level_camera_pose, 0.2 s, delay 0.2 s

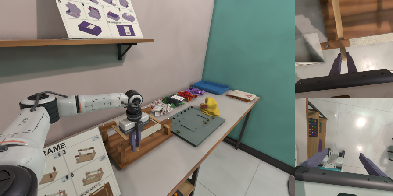R 356 195 27, 0 100 0, 66 0 -75, 128. L -57 487 506, 0 100 0, 76 0 66, 19. Base. Head 49 24. Camera 611, 0 41 91, 100 0 0
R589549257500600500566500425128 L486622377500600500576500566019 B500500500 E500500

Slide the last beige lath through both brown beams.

L484622379500600500575500566000
